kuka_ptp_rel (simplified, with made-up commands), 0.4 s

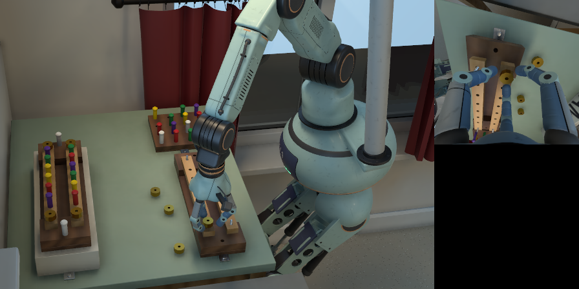R joints -41 30 102 -9 41 66, 359 332 73, 0 0 -100, 95 -32 0, 38, tips 0 -27 147, 23 13 147, -23 13 146. Torso joints 242. Base. Camera 659 1476 1155, -21 -78 -59, -97 22 5

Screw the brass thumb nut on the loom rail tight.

PTP_REL {A1 -0.04, A2 -0.15, A3 -0.02, A4 -0.06, A5 0.17, A6 -44.14}
GRIP(37.6)
